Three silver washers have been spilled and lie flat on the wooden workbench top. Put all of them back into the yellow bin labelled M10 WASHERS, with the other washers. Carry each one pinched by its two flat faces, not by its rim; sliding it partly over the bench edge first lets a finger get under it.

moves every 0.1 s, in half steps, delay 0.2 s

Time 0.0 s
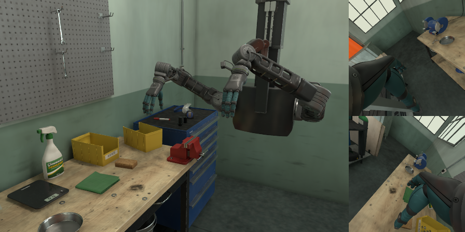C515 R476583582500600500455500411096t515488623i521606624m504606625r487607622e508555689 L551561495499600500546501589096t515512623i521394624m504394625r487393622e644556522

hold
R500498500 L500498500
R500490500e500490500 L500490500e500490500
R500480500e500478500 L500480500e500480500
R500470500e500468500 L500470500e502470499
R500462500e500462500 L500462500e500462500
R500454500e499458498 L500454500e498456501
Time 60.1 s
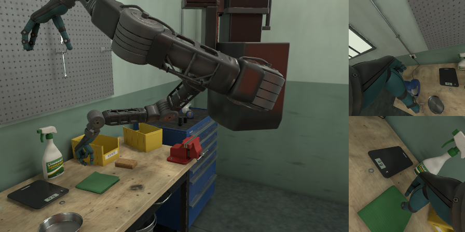C515 R395641539526597501403526505010t516529624i515564625m506544574r490540566e486584576 L403502466499600500599501515096t515512623i521394624m504394625r487393622e479497408

R462540406499480498500
R464538409499480498500
R467534415499482498500
R474526436500486500500
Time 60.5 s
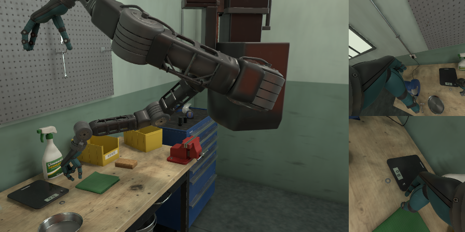C515 R387649521528596503404528491010t516529624i515564625m506544574r490540566e478583562 L403502466499600500599501515096t515512623i521394624m504394625r487393622e479497408

R483518456500490500500e471474448
R491512481e483480475
R496502495500498500500
R500500500
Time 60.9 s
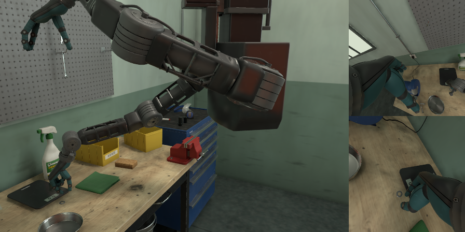C515 R382654506529596506406529480010t516529624i515564625m506544574r490540566e470578545 L403502466499600500599501515096t515512623i521394624m504394625r487393622e479497408

hold
hold
R505520493
R511540488
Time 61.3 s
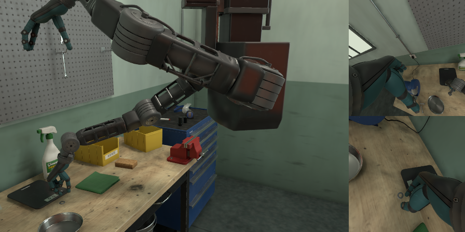C515 R381655506528596506407529479010t516529624i515564625m506544574r490540566e469577544 L403502466499600501599501515096t515512623i521394624m504394625r487393622e479497408

R511538488
R503524497
R498514501
R499510498
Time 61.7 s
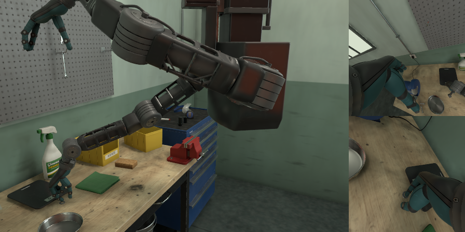C515 R383662504529596506407529479010t516529624i515564625m506544574r490540566e470577540 L403502466499600501599500515096t515512623i521394624m504394625r487393622e479497408

R503506497
R508504501500502500500
R524504503500506500500i499501500
R542504503500510500500i499501500
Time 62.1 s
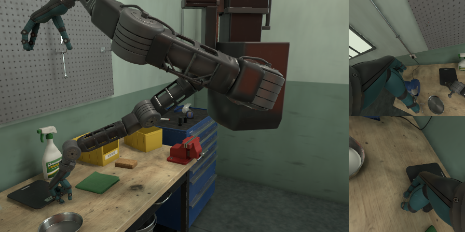C515 R383663504528596506406529480010t516529624i515563625m506544574r490540566e470577540 L403501466499600501599501515096t515512623i521394624m504394625r487393622e479497408

R555504503500514500500
R562502502502518499500i500501500
R565504502500518497500
R565504502499518498500
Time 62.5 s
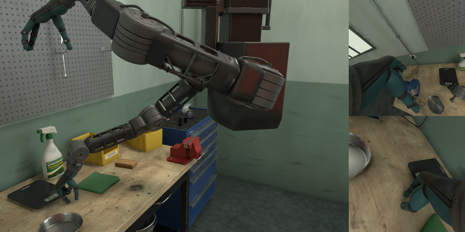C515 R393663504528596504405528489010t516529624i515564625m506544574r490540566e478586551 L403502466499600501599500515096t515512623i521394624m504394625r487393622e479497408

R565502502500518500500i499502501
R565502502502518499500e538522538
R565504502500518497500e536518535
R566504503500518497500
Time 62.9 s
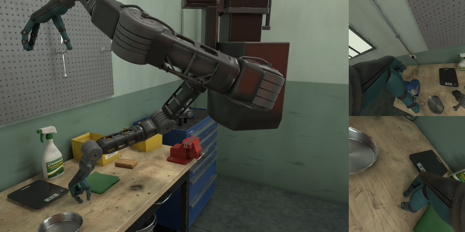C515 R404662504528596500404528500010t516529624i515565625m506544574r490540566e485591557 L403502466499600501599500515096t515512623i521394624m504394625r487393622e479497408

R568506502499518498500
R565506502499518498500
R566506503500518497500i500500499
R568506502502518499500
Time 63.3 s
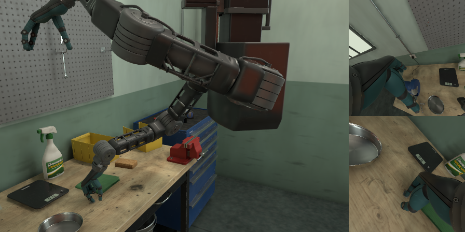C515 R417662504528596496405528513011t516529624i515565626m506544574r490540566e494595564 L403501466499600501599501515096t515512623i521394624m504394625r487393622e479497408

R567504501502518499500
R567502501500518497500
R565502502500518497500
R564502503502518499500i499500501m500499500e537508515
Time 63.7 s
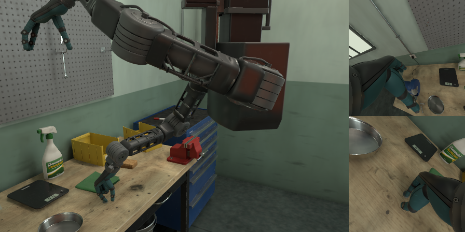C515 R433663504527596492408529527010t516529624i515564625m506544574r490540566e505599569 L403502466499600501599500515096t515512623i521394624m504394625r487393622e479497408

R562502502500518500500e536506514
R564504500500518500500e539506511
R567504498500516497500i500501501
R569504491500514497500
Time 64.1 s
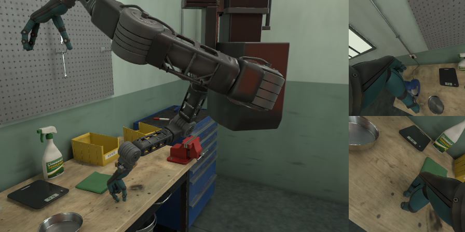C515 R445662504526596488412528539009t516529624i515564625m506543574r490540566e513600572 L403501466499600501599501515096t515512623i521394624m504394625r487393622e479497408

R574506478
R579506466i499501500
R571506465
R555506471
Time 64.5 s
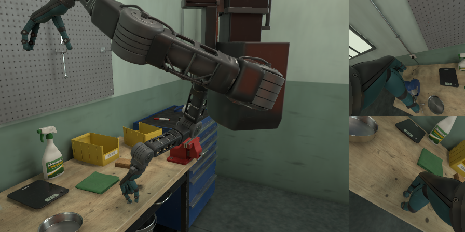C515 R458662501525596487415528544010t516529624i515564626m506543574r490540566e519602572 L403501466499600501599501515096t515512623i521394624m504394625r487393622e479497408

R531506487
R515506495i500501500
Ri500501499
hold
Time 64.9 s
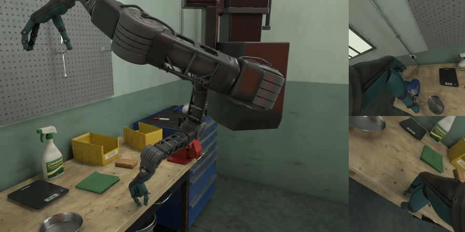C515 R466662497525596487415528544010t516529624i515564626m506543574r490540566e524603570 L403502466499600501599500515096t515512623i521394624m504394625r487393622e479497408

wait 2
R503504497
R507500496i499502501
R510498494
R510498494
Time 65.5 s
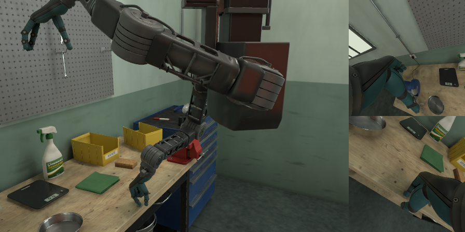C515 R467663497525596487415529544010t516529624i515564625m506543574r490540566e524603570 L403502466499600501599501515096t515512623i521394624m504394625r487393622e479497408

R507500496500502500500
hold
hold
Ri500499500
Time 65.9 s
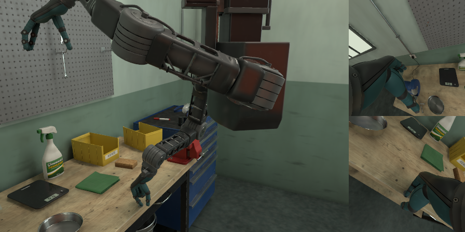C515 R469662496526596487415529545010t516529624i515566626m506543574r490540566e525603570 L403502466499600501599501515096t515512623i521394624m504394625r487393622e479497408

hold
R502500499
R504500499
R507500496i500499500
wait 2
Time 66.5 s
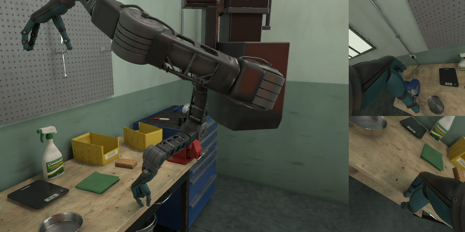C515 R469662496526596487415529545010t516529624i515565626m506543574r490540566e526603570 L403502466499600501599501515096t515512623i521394624m504394625r487393622e479497408

R500494500503500503500e494498505
R502486499504500507500
R503482497507500515500
R507482496511500522500
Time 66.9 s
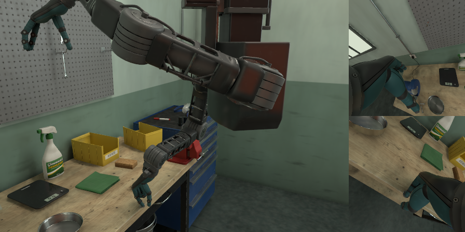C515 R470662495525596487415528545010t516529624i515564626m506543574r490540566e525603570 L403502466499600501599500515096t515512623i521394624m504394625r487393622e479497408

R507494496515498527500
R506504498516500531500
R506508498517500532500
R506510498517500532500
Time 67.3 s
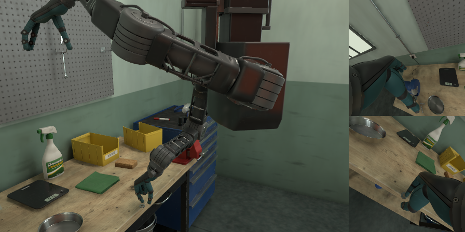C515 R470659495510599495412511546010t516529624i515564626m506543574r490540566e526604570 L403502466499600501599500515096t515512623i521394624m504394625r487393622e479497408

R503510497519500534500
R503508497517500535500
R506508498516500534500e497506481
R506510500517500532500
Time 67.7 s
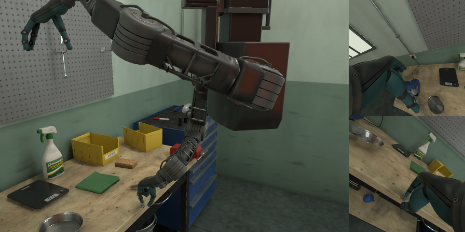C515 R470661495482598510413480546010t516529624i515564626m506543574r490540566e528605565 L403502466499600501599500515096t515512623i521394624m504394625r487393622e479497408

R503512497517500532500
R505514496517500532500
R504514499517500532500e511508467
R501514502517500532500e522508465
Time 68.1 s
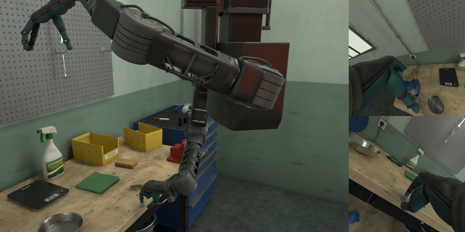C515 R470663495459589522422454542010t516529624i515564626m506543574r490540566e528607560 L403502466499600501599500515096t515512623i521394624m504394625r487393622e479497408

R503514500517500532500e527508461
R500514500517498532500e522506458
R494512502517498532500e506504458
R490510506515500529500
